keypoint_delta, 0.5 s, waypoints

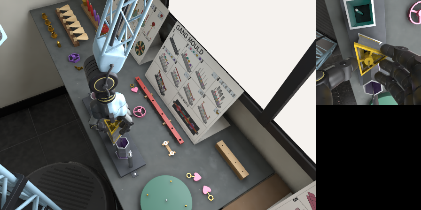R -118 792 455, 3 100 -1, 94 -3 33, 38, tips 0 -31 175, 30 30 178, 0 31 178, -30 24 177. Camera 905, 5 82 57, 100 -6 0

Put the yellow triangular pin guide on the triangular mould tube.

R500500500477501492524500509t500486501i500516500m500514500r500516501
